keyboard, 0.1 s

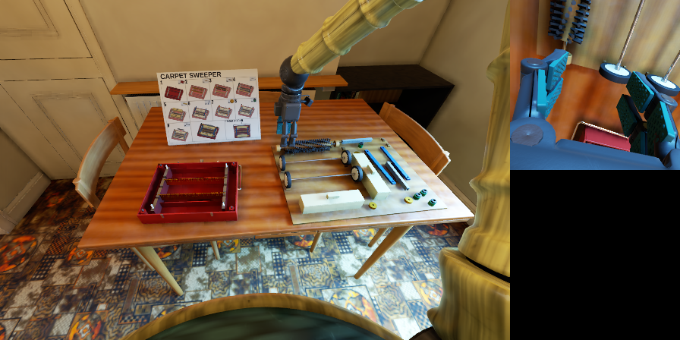R 112 464 649, -2 100 0, 9 0 -100, 69. Base. Head -8 44. Camera 1372, 0 70 71, 100 0 0

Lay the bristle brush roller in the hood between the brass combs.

> d20 w13 z5
